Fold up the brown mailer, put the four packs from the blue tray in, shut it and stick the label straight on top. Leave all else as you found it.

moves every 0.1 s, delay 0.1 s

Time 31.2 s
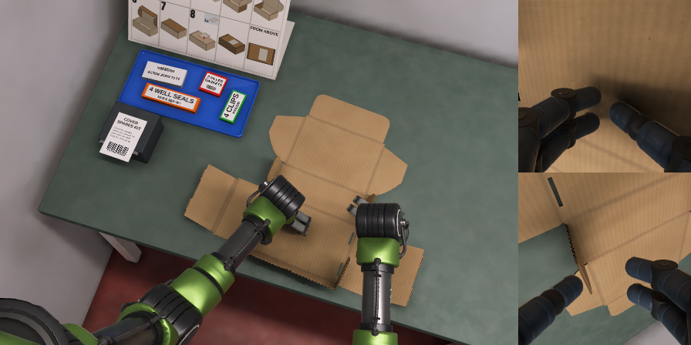C570 R560814348482589541415465538033t500474645i512525647m488525647e546754246 L520837342546589491420545539006t500512645i512489647m488489646e457753276

hold
hold
R500499501499499499500
hold
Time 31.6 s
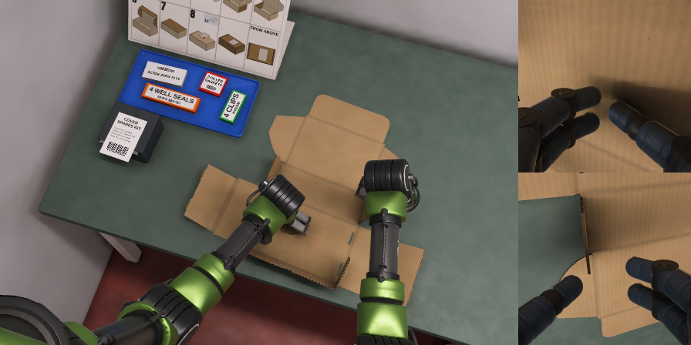C570 R563814353482594529409473532033t500474645i512525647m488525647e548749257 L519837342546589491420545539006t500512645i512489647m488489646e457753276

hold
Lt500531505
hold
hold
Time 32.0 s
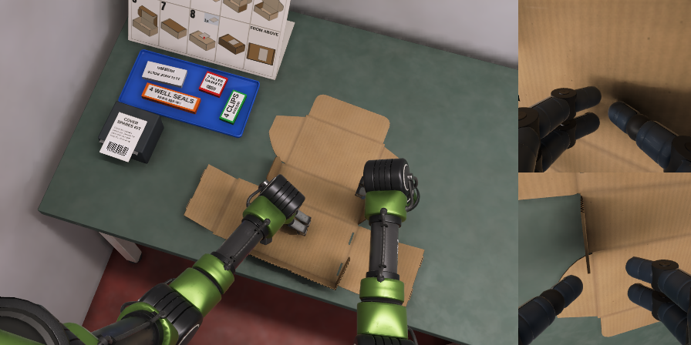C570 R563814353482594529409473531033t500474645i512525647m488525647e548749258 L520837342546589491420545539006t500512645i512489647m488489646e457753276

R499501501
hold
hold
R499500501
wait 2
R500518501i500499500
R500535502t500505499i500496499m500496499 Lt500530506
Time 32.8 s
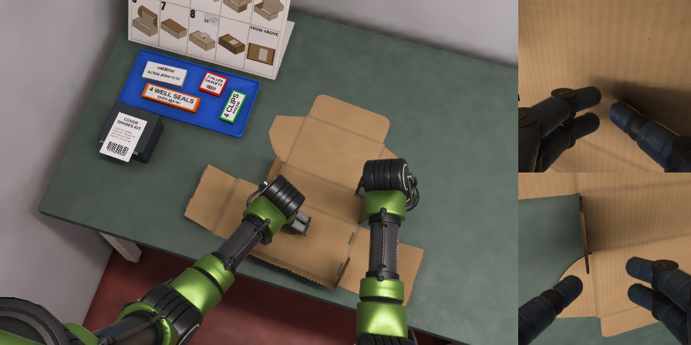C570 R563815354482594529409473532033t500474645i512525647m488525647e548749258 L520837342546589491420545539006t500512645i512489647m488489646e457753276

R500545502t500503500i500496500m500497500
R500541501t500504500i500495500m500495500
R500527500t500504500i500496500
R499514500t500504500i500495500m500496500
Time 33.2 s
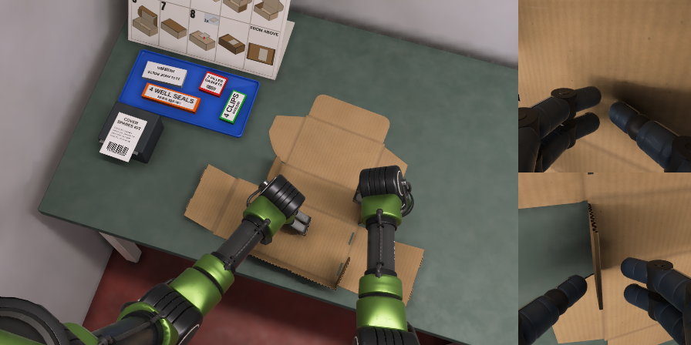C570 R563828354482594529409473532024t500479645i512520647m488521646e548748261 L520837342546589491420545539006t500512645i512489647m488489646e457753276

R499505500500500499500t500504500i500495500m500495500
Rt500504500i500495500
Rt500504500i500495500m500495500
Rt500504500i500495500m500495500
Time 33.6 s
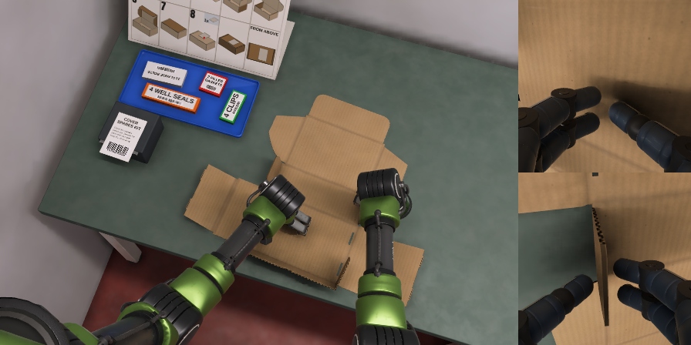C570 R563829354483594529409473531014t500484645i512514647m488516646e548747261 L520837342546589491420545539006t500512645i512489647m488489646e457753276

Rt500504500i500495500m500495500
Rt500504500i500495500m500495500
Rt500504500i500495500m500495500
Rt500504500i500495500m500495500
